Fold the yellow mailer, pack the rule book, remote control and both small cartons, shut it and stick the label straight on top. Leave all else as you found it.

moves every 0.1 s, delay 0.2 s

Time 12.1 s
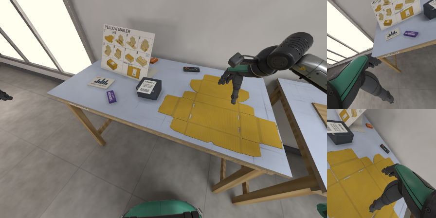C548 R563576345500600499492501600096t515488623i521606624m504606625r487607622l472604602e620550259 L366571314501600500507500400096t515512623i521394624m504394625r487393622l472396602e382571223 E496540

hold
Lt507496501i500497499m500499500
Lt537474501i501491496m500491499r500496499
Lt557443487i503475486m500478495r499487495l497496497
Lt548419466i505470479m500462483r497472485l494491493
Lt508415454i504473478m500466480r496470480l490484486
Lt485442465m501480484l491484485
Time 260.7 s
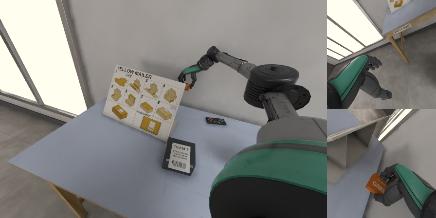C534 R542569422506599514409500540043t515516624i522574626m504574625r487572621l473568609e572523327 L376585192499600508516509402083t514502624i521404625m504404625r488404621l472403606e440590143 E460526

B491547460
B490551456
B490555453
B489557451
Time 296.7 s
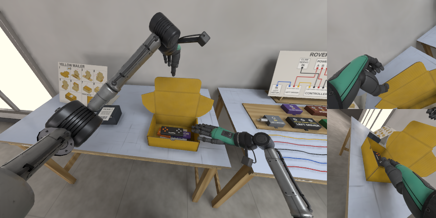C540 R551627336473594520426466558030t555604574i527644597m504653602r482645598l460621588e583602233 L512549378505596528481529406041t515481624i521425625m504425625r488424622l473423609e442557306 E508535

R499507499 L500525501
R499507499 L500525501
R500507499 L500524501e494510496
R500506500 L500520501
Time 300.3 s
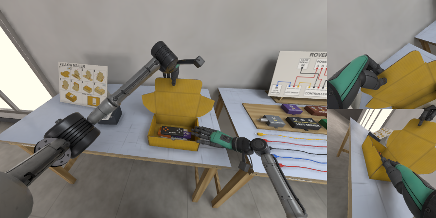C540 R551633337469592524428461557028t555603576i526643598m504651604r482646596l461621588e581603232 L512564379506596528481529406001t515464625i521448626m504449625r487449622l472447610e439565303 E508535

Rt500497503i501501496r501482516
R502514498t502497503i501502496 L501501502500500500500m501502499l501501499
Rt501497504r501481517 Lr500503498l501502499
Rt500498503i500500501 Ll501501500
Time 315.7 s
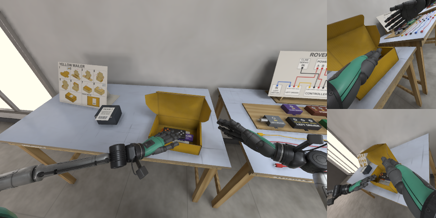C540 R555593313404528491490498600030t556604574i527644597m505653602r483642601l460624585e587600213 L501623321547588506438537431027t555396575i526359599m505350606r482354597l460377585e388568268 E508535

R499505491503497495500 L481491500495504497500r500498498
R498504493503498495500 L485491499496503496500r500499498
R497504496503499496500 L491493498496502496500
R496503498503499496500 L492495500496501497500r500501501
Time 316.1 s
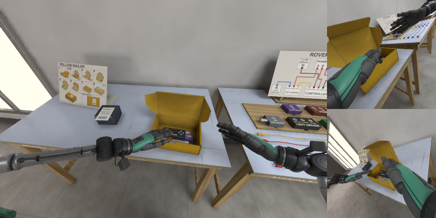C540 R554596310407536489486493599030t556604574i527644597m505653602r483642601l460624585e588600210 L493619320551586497436536432028t555396575i527356597m505350606r482354597l460377585e383554270 E508535

R495503499503499496500 L490496504496499498500e504467515
R495503500503500496500 L490496503496499498500e504473511
R494504500502500497500 L491496501496500498500e503478507
R494503499502500497500 L491496500496501498500e502483504
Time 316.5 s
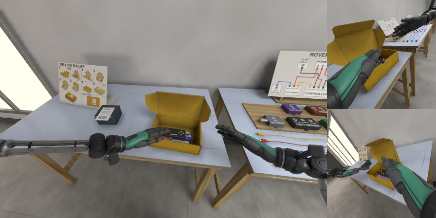C540 R553597308410543490484490598030t556604574i527644597m505653602r483642601l460624585e588600209 L488616320555583493437535431028t555396575i527356597m505350606r482355597l460377585e383541275 E508535

R495503499503499496500 L491496500496501498500e501489501
R495503499503499496500 L491497500496501499500e499493498
R495502500503500496500 L492496501496501498500e497494496
R495504499502500496500 L491496500496501498500e497498495
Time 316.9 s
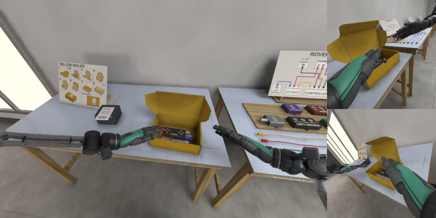C540 R551599308412548491483487598030t556604574i527644597m505653602r483642601l460624585e587600208 L484614321558581488438534429028t555396575i527356597m505350606r482355598l460377585e383534276 E508535

R493505500503500495500 L489494500495501497500e495498492
R483509503507499491500 L481490502490500494500e492501486
R473513505510499486500 L473485504485499491500e490501482
R467517507512500482500 L466484504481499489500e490504480
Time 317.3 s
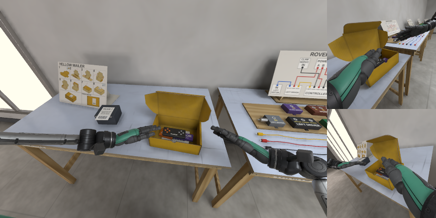C540 R548601308416553493482484597030t556604574i527644597m505653602r483642601l460624585e587600207 L480612321560578483438532428028t555396575i527356597m505350606r482355598l460377585e382533273 E508535

R461520508515500479500e486505498 L460480504477499487500e490506479
R455522509517500476500e481508499 L455478505474499485500e492508481
R452523510518500475500e477510501 L454477508473498485500e495508487
R451522512516502477500e470511503 L459477514474497485500e499507497
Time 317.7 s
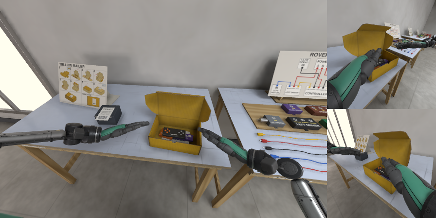C540 R536609311431572503476473593030t556604574i527644597m505653602r483642601l460624585e583601207 L468604322571562466444522420028t555396575i527356597m505350606r482355598l460377585e378535265 E508535

R450519514512504481500e458512505 L472481527477496487500e505505512
R449515516509507485500e456511509 L484484538481494488500e511505524
R448513518507508487500e463508515 L491486544483494489500e514505530
R451513518507508489500e472505519 L494487545484494490500
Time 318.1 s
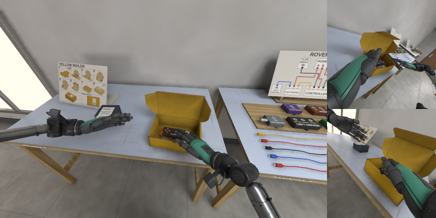C540 R517618317457588521467463587030t556604574i527644597m505653602r483642601l460624585e571606209 L452594328583531453450503413028t555396575i527356597m505350606r482355598l460377585e377538263 E508535

R465514515505505492500e485503518 L504491546488495493500
R481516512503503495500e497501516 L514495546494497496500
R494518511e508500515 L522498545498499499500
R501519510e514499513 L523500543
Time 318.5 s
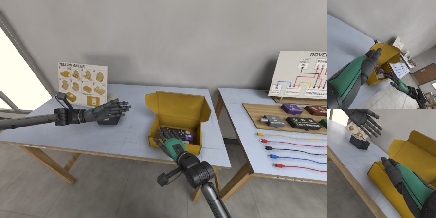C540 R499624324474591532470460587030t556604574i527644597m505653602r483642601l460624585e559608215 L450588346589509456456489411028t555396575i527356597m505350606r482355598l460377585e384540276 E508535

R502521506e516499510 L516500534
R501519502e514499506 L508500523500499500500
R500512499e509499503 L502500511m500501500
Lm500497496
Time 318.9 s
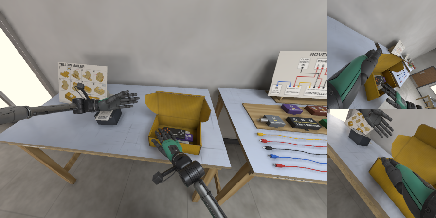C540 R497632328476591534470460587030t556604574i527644597m505653602r483642601l460624585e563608221 L457588363589507455456488411028t555396575i527356597m505350606r482355598l460377585e396543290 E508535

hold
Rr499503496
R500502500r499503495
R500507499r499503495
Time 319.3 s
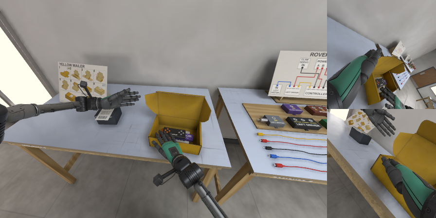C540 R497635328476591534470460587030t556604574i527644597m505653602r483642601l460624585e565608222 L458588367590507456457488410028t555396575i527356597m505351607r482355598l460377585e399544293 E508535

R499511498r500503495
R499515497500500500500r500502495
R499516497i499499501
R500515497r500499499
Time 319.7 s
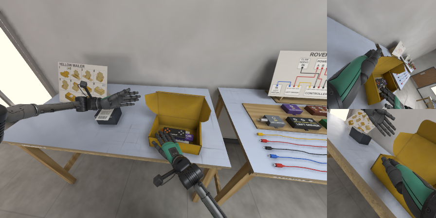C540 R497636328476591535470459586030t556604574i527644596m505653602r482645597l460624585e565608222 L458588367590507456457488410028t555396575i527356597m505350606r482355598l460377585e399544293 E508535

Rr500499498l499500500
Ri500494507r500499500
Ri500494508r500499501
Ri500493508m500497504r500500502
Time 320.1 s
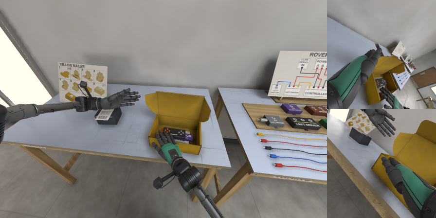C540 R497637328475590537471457585033t556604574i526648591m505656599r482646594l460624584e564608221 L458588367590507456457488410028t555396575i527356597m505350606r482355598l460377585e399544293 E508535

R500513498i501493509r500499503
R500515498i501492509m500496505l501500499
R501516498i501493509m499495506l501500499
Ri500494508m499495506r500499503l501500499
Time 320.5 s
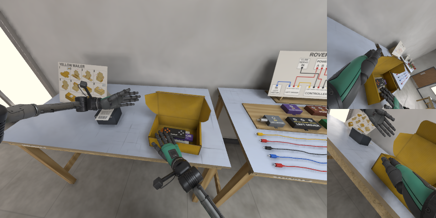C540 R497637329475589538471456585032t556604574i527647593m505656599r482646595l459624585e564608221 L458588367590507456457488410028t555396575i527356597m505350606r482355598l460377585e399544293 E508535

Ri500494508m499495506l500500498
Ri500492510l500500498
Ri500490511r500496505l500501497
Ri500490512l499502496
Ri500490511l499503494
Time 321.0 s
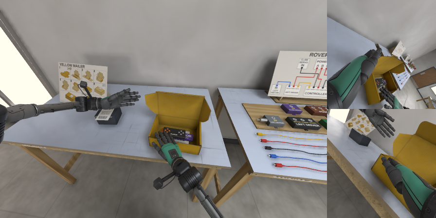C540 R497637329475589538471455584031t556604574i527647593m504653603r482647595l461621587e564608221 L458588367590507456457488410028t555396575i527356597m505350606r482355598l460377585e399544293 E508535

R501518497i500491510r500497504l499504493 L512501501
R501519497i500491510m500499502l499503496 L532501498
Ri499491510m500499501l500501498 L537500486500498501500
R501518498i499490510m500499501r500498502 L527500469500494501500
